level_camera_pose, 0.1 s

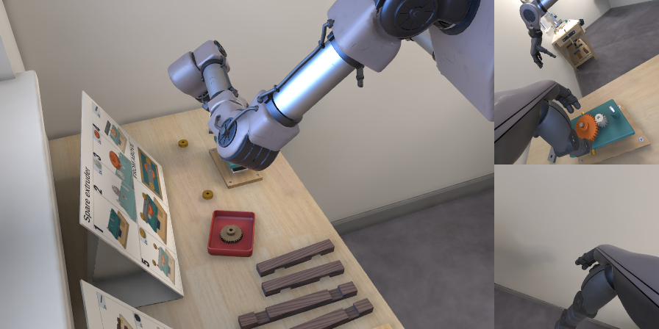R 316 747 1294, 0 100 0, -20 0 98, 96, tips 15 -12 123, 26 105 124, 5 106 125, -16 106 122, -40 102 103. L -34 762 1022, 1 100 1, -87 1 -49, 58, tips 15 -9 124, 24 -81 125, 5 -82 125, -12 -42 57, -28 -39 51. Base. Camera 1720, 0 65 76, 100 0 0
R579687574500600500480500598096t500500500i500500500m500500500r500500500l500500500 L492691506501600501413501451058t500500500i500500500m500500500r500500500l500500500 B500500500

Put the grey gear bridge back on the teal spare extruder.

L491685512501600501413501451057t500498500i500499500r500501505l500501505
